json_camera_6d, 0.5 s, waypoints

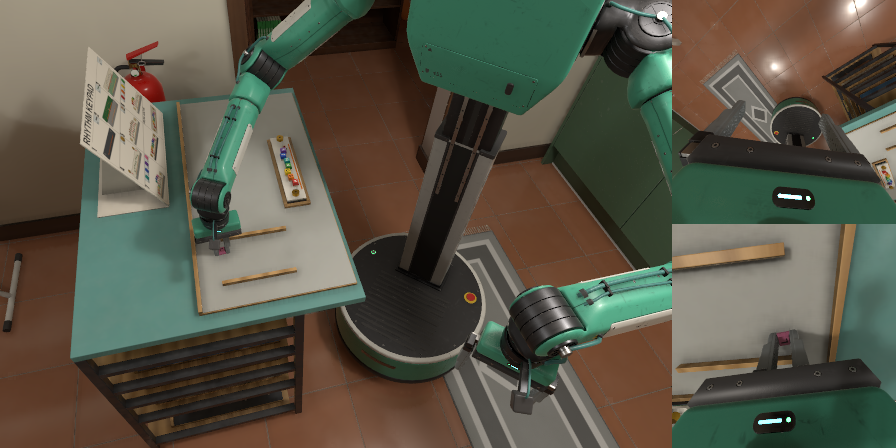R -301 67 1260, -7 63 78, -94 22 -26, 18. L 263 257 792, -6 63 78, -87 -41 26, 110. Base. Camera 1063, 6 -63 -78
{"right": {"position": [-0.301, 0.067, 1.260], "rotation": [0.335, 0.747, -0.574, -0.940, 0.223, -0.259], "gripper": 0.018}, "left": {"position": [0.263, 0.257, 0.792], "rotation": [-0.484, 0.663, -0.571, -0.873, -0.410, 0.264], "gripper": 0.110}, "base": [0.000, 0.000, 0.000]}

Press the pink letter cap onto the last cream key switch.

{"right": {"position": [-0.298, 0.048, 1.242], "rotation": [0.307, 0.757, -0.577, -0.949, 0.198, -0.245], "gripper": 0.015}, "left": {"position": [0.263, 0.257, 0.792], "rotation": [-0.484, 0.664, -0.570, -0.873, -0.410, 0.263], "gripper": 0.110}, "base": [0.000, 0.000, 0.000]}
